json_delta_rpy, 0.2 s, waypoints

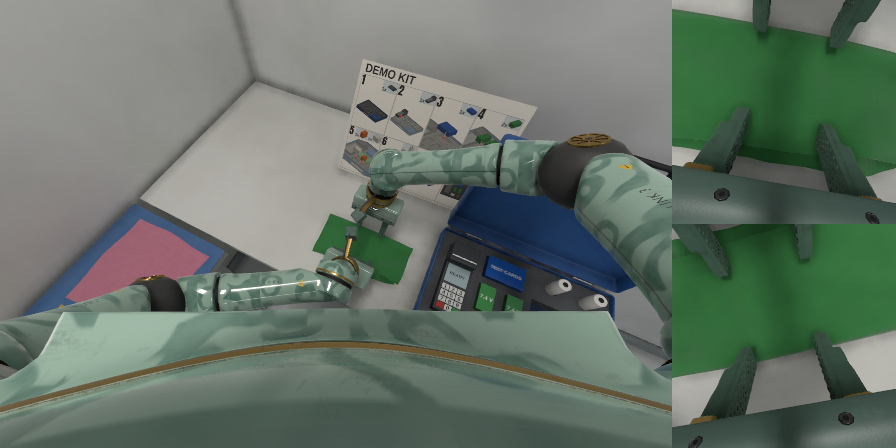R 405 -91 40, -15 8 -99, 46 89 0, 52. L 327 -53 18, 50 -28 -82, -49 -87 -1, 61. Base. Head 0 63. Camera 96 0 670, 45 0 -89, 0 -100 0

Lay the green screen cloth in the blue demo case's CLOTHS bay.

{"left": {"position": {"x": -0.7, "y": 0.9, "z": -0.8}, "rotation": {"roll": 0.4, "pitch": 0.1, "yaw": -0.1}}, "base": {"forward": 0.0, "left": 0.1, "turn_left": 0.0}}
